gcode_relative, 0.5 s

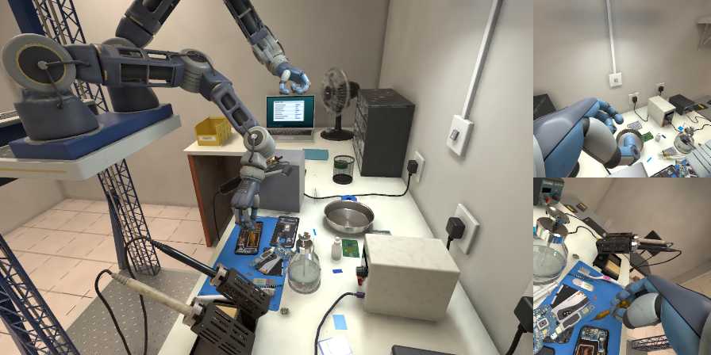R 639 -116 111, 7 -8 -99, -33 -94 5, 0, tips 14 35 103, 20 46 105, 3 48 105, -9 32 49. L 723 155 388, 0 -71 -71, -100 0 0, 14, tips 14 -21 91, 14 -58 92, 5 -36 62, -9 -34 55. Camera 813 -630 516, -21 87 -45, 98 20 -6

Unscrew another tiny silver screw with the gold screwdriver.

T1 G91 G1 X2.1 Y-1.3 Z0.7 A-0.1 B0.3 C-36.1 S0.0
T2 G91 G1 X0.0 Y0.0 Z0.0 A0.0 B0.0 C0.0 S14.1
